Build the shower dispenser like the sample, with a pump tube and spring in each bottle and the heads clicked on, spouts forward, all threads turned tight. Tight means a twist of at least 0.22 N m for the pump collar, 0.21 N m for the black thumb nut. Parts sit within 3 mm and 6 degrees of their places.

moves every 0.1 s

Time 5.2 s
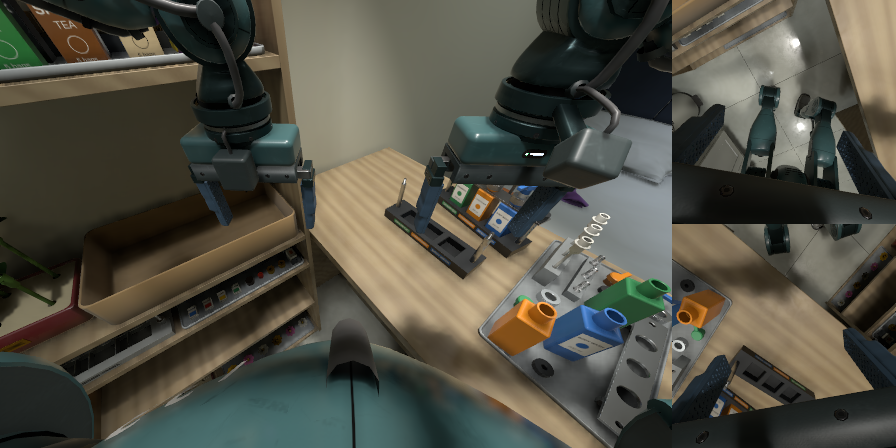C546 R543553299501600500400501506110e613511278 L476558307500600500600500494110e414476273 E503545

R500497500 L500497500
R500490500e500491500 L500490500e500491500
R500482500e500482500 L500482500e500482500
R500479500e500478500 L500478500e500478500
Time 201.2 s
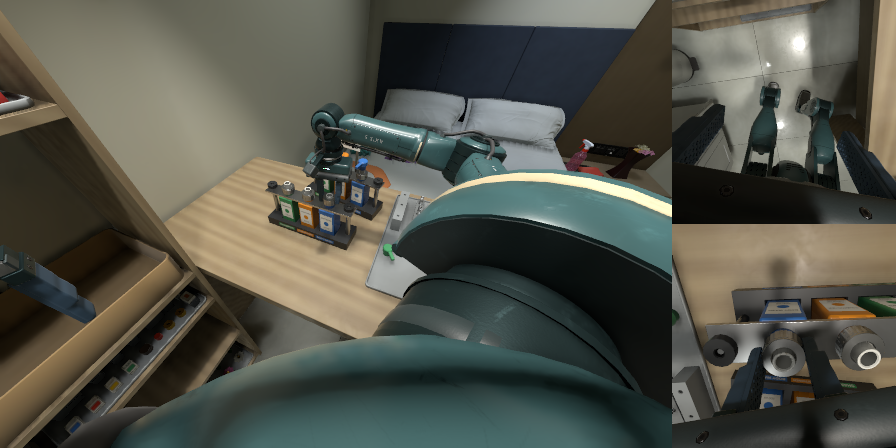C546 R497602375501600500406501534036e564555345 L426558264500600500571500570110e410476195 E455545

R501503500499555500500
R501504500500555500500
R501504500500556499500
R501504500499555499500
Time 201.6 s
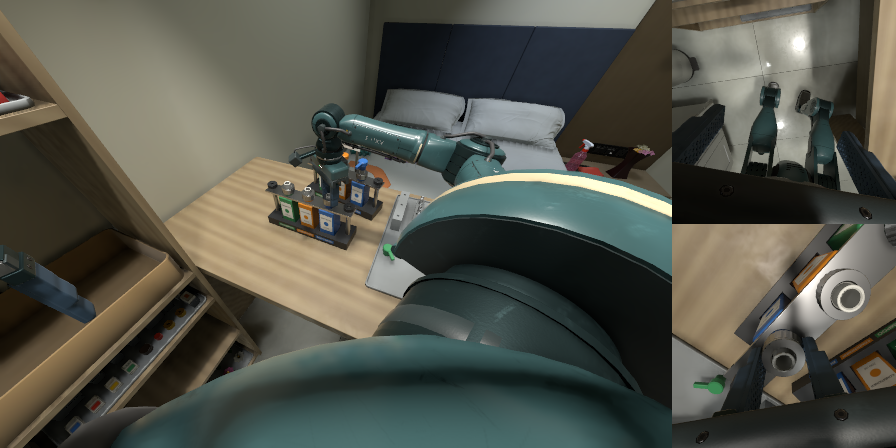C546 R498602375501600500458500591036e564556344 L426558264500600500571500570110e410476195 E455545

R501504500499555499500
R501504500499555499500
R501503500500555499500
R501503500500556499500
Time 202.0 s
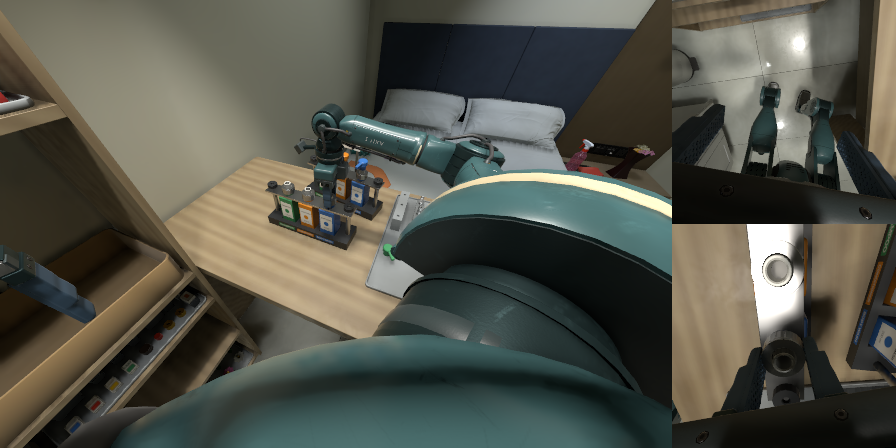C546 R498602375501600500535500594036e564557344 L426558264500600500571500570110e410476195 E455545

R501503500499555499500e501499500
R501503500499555499500
R500504500499556499500
R500504500500556499500
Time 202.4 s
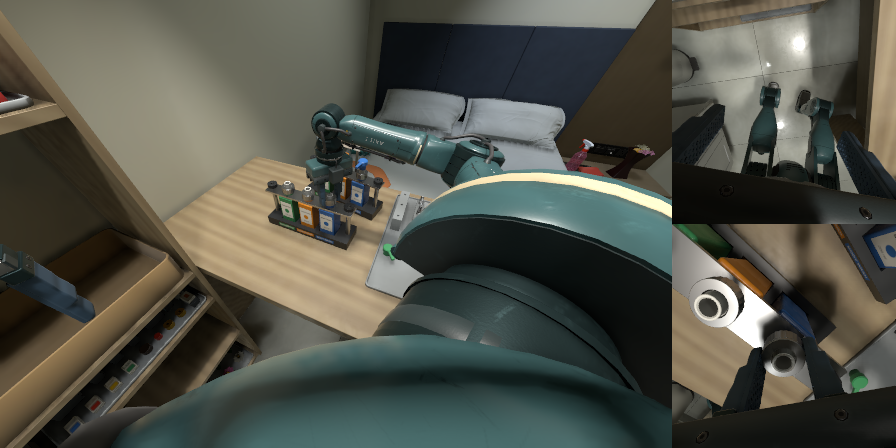C546 R498602375501600500592499540036e564556344 L426558264500600500571500570110e410476195 E455545

R500504500500555499500
R500504500499555499500
R500504500499556499500
R500504500499555499500
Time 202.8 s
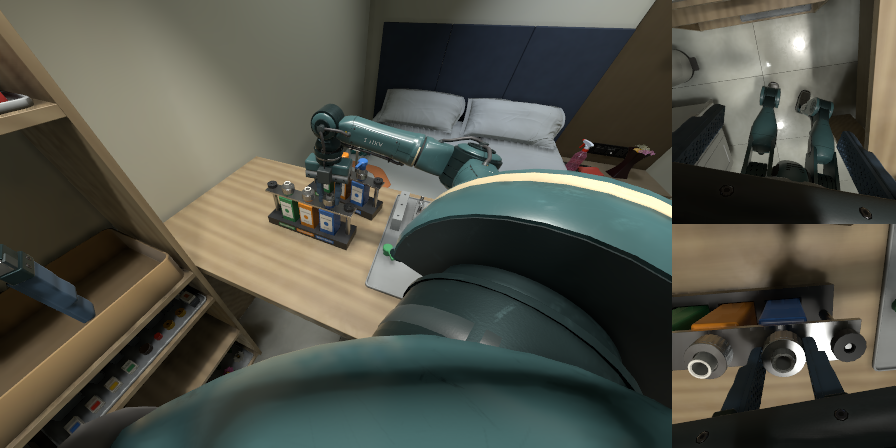C546 R497602375501600500593499463036e564558344 L426558264500600500571500570110e410476195 E455545

R501504500499555499500
R501504501499555499500
R500504501499555499500
R500504501499556499500
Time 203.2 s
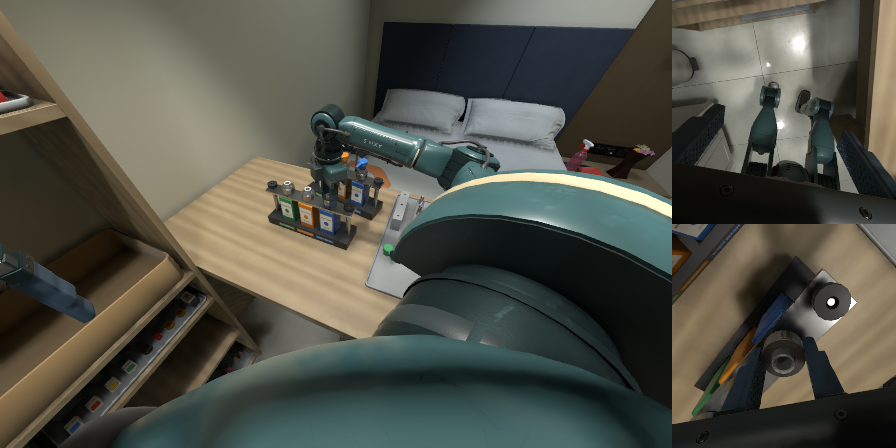C546 R497602375501600500538500408036e563559344 L426558264500600500571500570110e410476195 E455545

R501504501499551499500
R501504500499533499500
R501503500
hold
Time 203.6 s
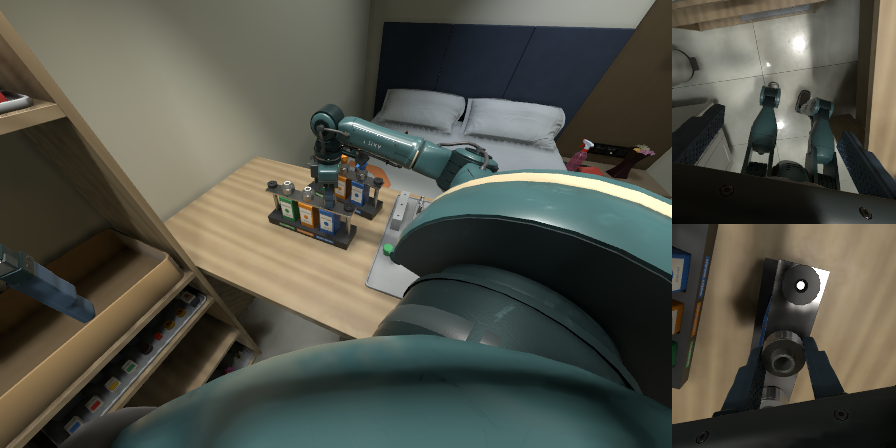C546 R497602375501600500501500400036e563560344 L426558264500600500571500570110e410476195 E455545

hold
R501503500499501500510
hold
hold
hold
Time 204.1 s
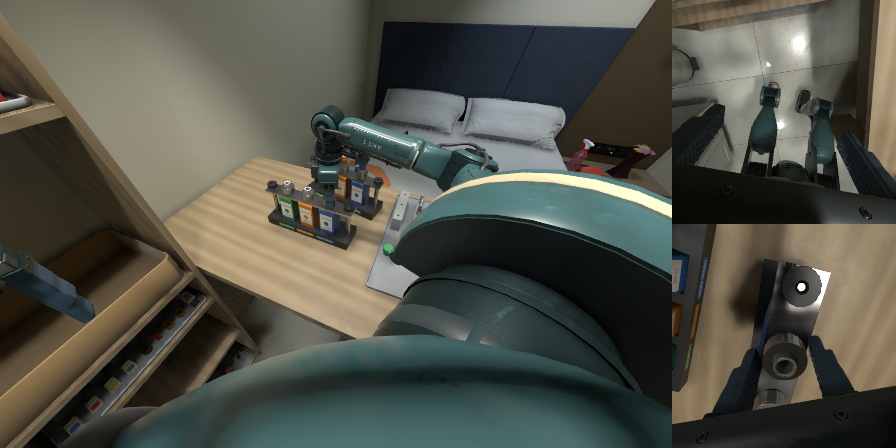C546 R497603375501600499500499400046e563560343 L426558263500600500571500570110e410476194 E455545

R500500500500489500500
R500500500501468500500
R500500500501452500500
R500499500500447501500
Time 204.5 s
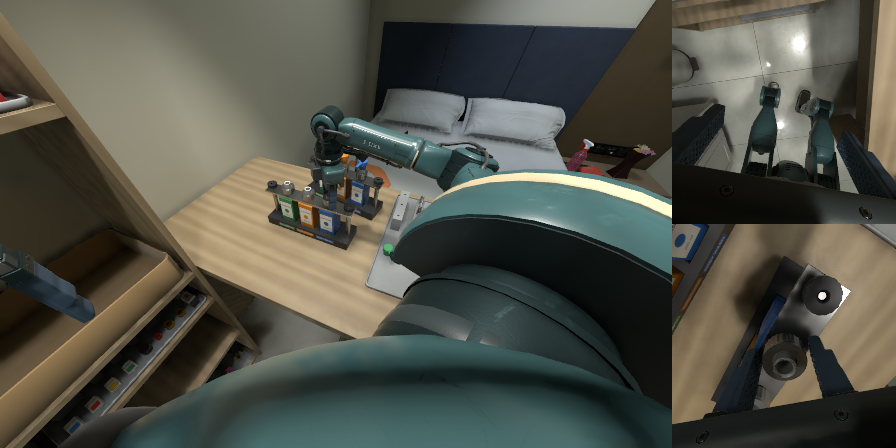C546 R497603375501600500539499408046e563560343 L426558263500600500571500570110e410476194 E455545

R500499500500446501500
R500500500500446501500
R500500500501446500500
R500500500501446500500
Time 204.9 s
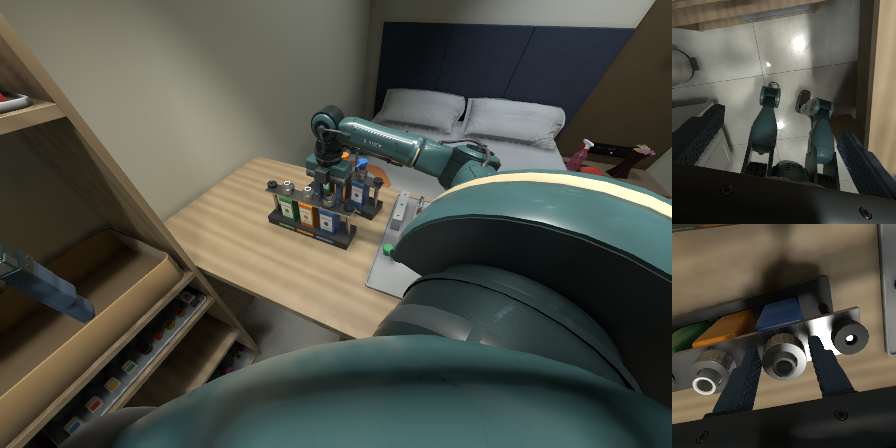C546 R497603375501600499593499464046e563558344 L426558263500600500571500570110e410476194 E455545

R500500500500446501500
R500500500500446501500
R500500500500447501500
R500499500500446500500
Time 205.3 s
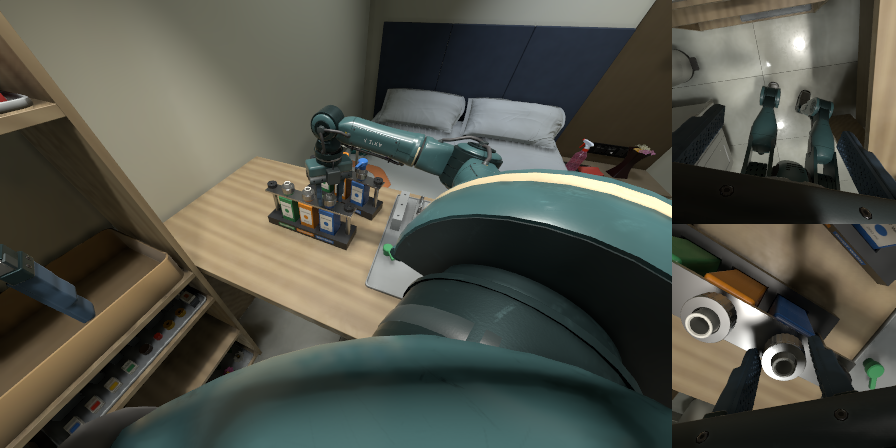C546 R497603375501600500595499532046e564557344 L426558263500600500571500570110e410476194 E455545

R500499500501447500500
R500500500501446501500
R500500500500446501500
R500500500500446501500
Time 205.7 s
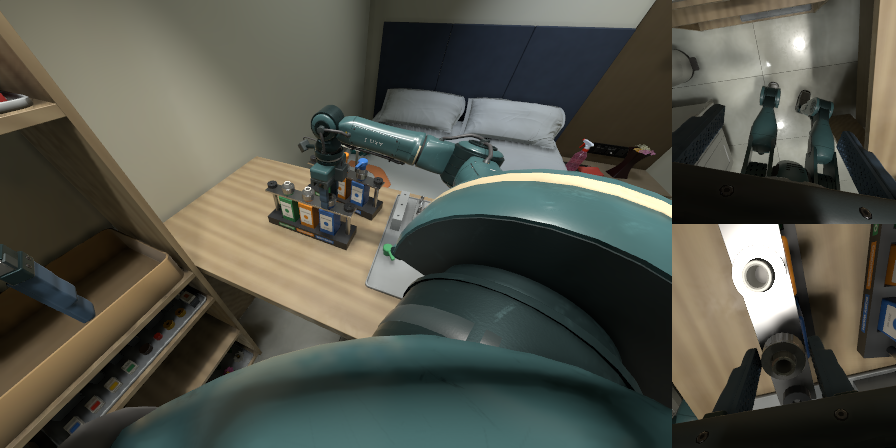C546 R497603375501600500535500594046e564556344 L426558263500600500571500570110e410476194 E455545

R500500500500447500500
R501500500500446500500
R500500500500447501500
R500499501500447501500
